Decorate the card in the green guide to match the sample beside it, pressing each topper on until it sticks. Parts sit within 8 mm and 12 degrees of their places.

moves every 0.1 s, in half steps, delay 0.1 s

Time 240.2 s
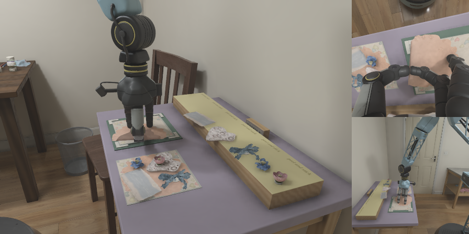C524 R477584408501600496488505599000t500488657i530598675m500506660r470598675e417417432

R498506500490502500500
R498502502
R499500504
R497498505
R497498507489500498500
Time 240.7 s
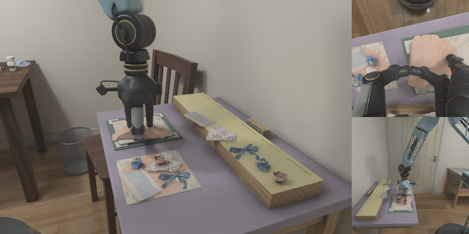C524 R477583408500600495489505599000t500488657i530597675m500506660r470597675e416417434

R498496509487500498500
R498496509485500499500
R500496508485500499500
R498498511485500499500
R498500513485500499500
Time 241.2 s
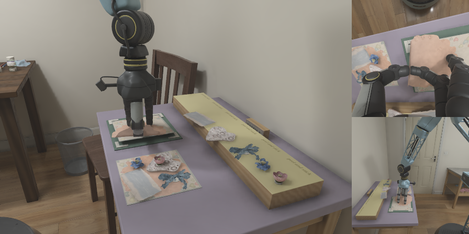C524 R477581409502599489489511599000t500488658i530597675m500506660r470597675e413417441

hold
R498506509
hold
hold
hold
